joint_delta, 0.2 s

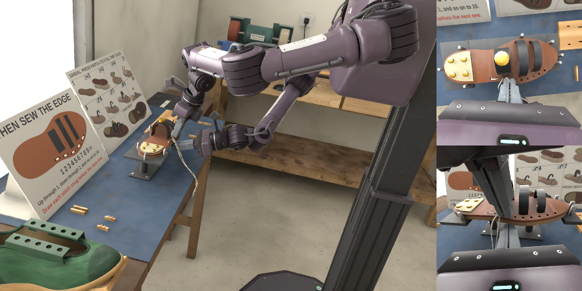R joints 26 16 -86 70 49 -25 -135, 561 10 82, 94 19 -30, 20 -98 0, 1. L joints 67 15 -85 74 -67 -33 -51, 561 12 135, 30 -5 -95, -17 -98 0, 1. Torso joints 862. Base. Camera 269 1064 646, 13 -89 -44, -97 -21 14

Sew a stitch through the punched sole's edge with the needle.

R500500500500500500500499 L500500500499500500500515 B500500500
